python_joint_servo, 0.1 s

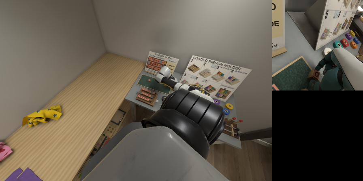R joints -11 51 74 24 -91 128, 197 -670 36, 0 0 -100, -71 -70 0, 13, tips 15 27 124, 15 67 125, 6 43 74, -10 40 66, -22 39 60. Torso joints 446. Base. Head -44 55. Camera 41 -57 737, 41 -39 -82, -70 -71 0
arm.servo_j([-0.198, 0.896, 1.290, 0.423, -1.581, 2.229])
arm.gripper.move(0.013)
arm.move_thumb(0.015, 0.027, 0.124)
arm.move_index(0.015, 0.067, 0.125)
arm.move_middle(0.006, 0.043, 0.074)
arm.move_ring(-0.010, 0.040, 0.066)
arm.move_little(-0.022, 0.039, 0.060)
torso.move(0.446)
base.move(0.000, 0.000, 0.000)
head.move(-0.775, 0.966)

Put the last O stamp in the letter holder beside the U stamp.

arm.servo_j([-0.198, 0.898, 1.290, 0.425, -1.580, 2.229])
arm.gripper.move(0.011)
arm.move_thumb(0.015, 0.030, 0.124)
arm.move_index(0.015, 0.065, 0.125)
arm.move_middle(0.006, 0.044, 0.075)
arm.move_ring(-0.010, 0.040, 0.065)
arm.move_little(-0.021, 0.039, 0.060)
head.move(-0.772, 0.965)
